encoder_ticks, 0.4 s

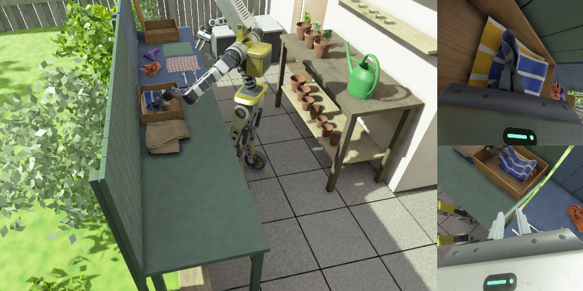R joints 95 58 -93 106 119 -51 -57, 469 -121 1106, 17 69 -70, 97 0 24, 25. L joints 40 60 -69 94 10 -39 127, 553 357 873, 78 9 -62, 56 -56 61, 3. Torso joints 483. Base. Camera -765 1752 2112, 38 -65 -66, -88 -48 -3
3130,2709,986,3252,3398,1466,1395,25,2503,2732,1265,3114,2158,1606,3495,3,483,0,0,2048

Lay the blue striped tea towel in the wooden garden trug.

3131,2709,986,3251,3399,1465,1395,25,2515,2729,1258,3115,2160,1604,3500,31,482,0,0,2048
